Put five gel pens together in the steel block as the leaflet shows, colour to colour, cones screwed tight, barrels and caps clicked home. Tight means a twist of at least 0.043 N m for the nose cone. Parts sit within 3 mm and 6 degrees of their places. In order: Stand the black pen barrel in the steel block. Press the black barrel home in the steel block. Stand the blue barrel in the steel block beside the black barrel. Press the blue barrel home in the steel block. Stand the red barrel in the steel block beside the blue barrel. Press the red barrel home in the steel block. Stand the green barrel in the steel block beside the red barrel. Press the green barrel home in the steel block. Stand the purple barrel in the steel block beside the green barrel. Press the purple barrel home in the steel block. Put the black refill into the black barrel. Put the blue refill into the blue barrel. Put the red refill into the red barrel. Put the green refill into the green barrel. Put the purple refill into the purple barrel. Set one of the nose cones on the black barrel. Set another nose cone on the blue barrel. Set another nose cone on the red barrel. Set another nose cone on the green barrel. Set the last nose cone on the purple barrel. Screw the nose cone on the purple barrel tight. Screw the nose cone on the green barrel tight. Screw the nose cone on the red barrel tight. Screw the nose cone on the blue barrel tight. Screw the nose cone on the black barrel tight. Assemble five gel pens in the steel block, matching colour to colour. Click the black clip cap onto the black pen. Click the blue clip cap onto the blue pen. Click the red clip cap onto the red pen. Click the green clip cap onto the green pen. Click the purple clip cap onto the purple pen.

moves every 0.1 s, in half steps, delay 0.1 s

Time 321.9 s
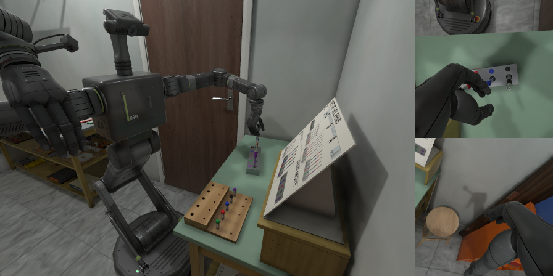C525 R431542335500600500579500439096t515488623i521606624m504606625r487607622l472604602e348539342 L572608496563576512575435515016t515467624i524436626m508435627r490460566l479461559e518543552

hold
L500496500500454500500
L501492503500406500500m500501499
L500490504500380500500e520488472
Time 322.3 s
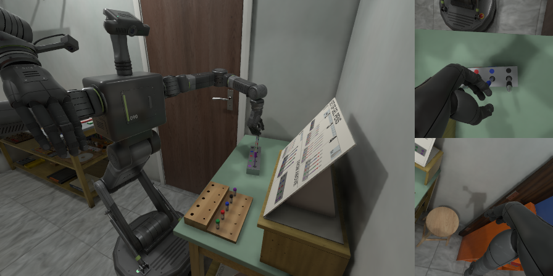C525 R431542336500600500579500439096t515488623i521606624m504606625r487607622l472604602e348539342 L572607497560576524570435529012t515467624i524440626m507439626r490460566l479461559e518543551

L499492508499378502500
L500492511500378500500
L500492511500378500500
L500492511500378500500
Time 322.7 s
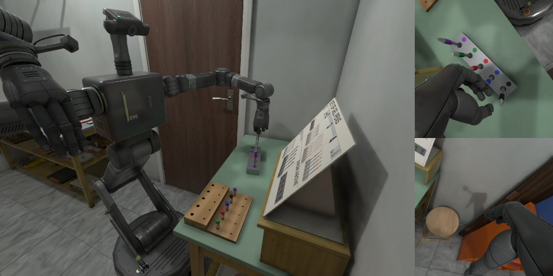C525 R431542335500600500579500439096t515488623i521606624m504606625r487607622l472604602e348539342 L571606500522576561525436572012t515467624i524440626m507440625r490460566l479461559e521541546

L499492513500380500500e503494499
L501494513500378500500e499494502
L501494513500378500500e494498509
L501496513500376500500e491502516
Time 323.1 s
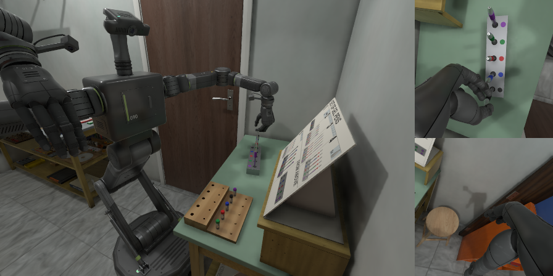C525 R431542335500600500579500439096t515488623i521606624m504606625r487607622l472604602e348539342 L568605503463577553457436563012t515467624i524440626m507440625r490460566l479461559e522541545

L501496513500378500500
L503496514500378500500
L503498514500378500500
L503498514502378501500
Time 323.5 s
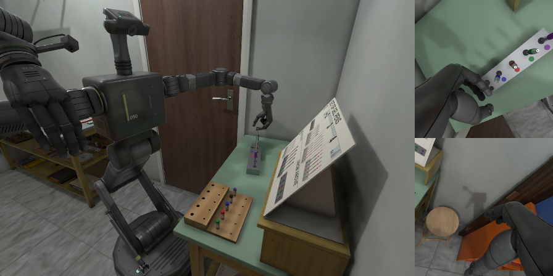C525 R431542335500600500579500439096t515488623i521606624m504606625r487607622l472604602e348539342 L568604504437577514426436518012t515467624i524440626m507440625r490460566l479461559e520542549

L502500512502378501500
L503502510500378500500
L505502509500378500500
L505502509500378500500
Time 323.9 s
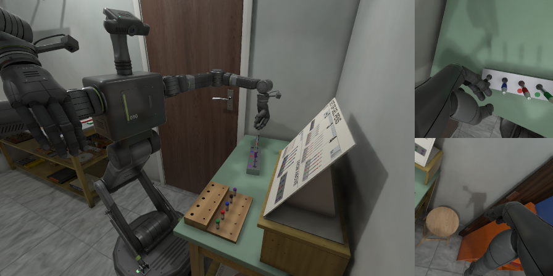C525 R431542335500600500579500439096t515488623i521606624m504606625r487607622l472604602e348539342 L569605504447576463437436456012t515467624i524440626m507440625r490460566l479461559e515544556

L505504509500376500500
L505506509500378500500
L504504506499378502500
L503504503499378502500
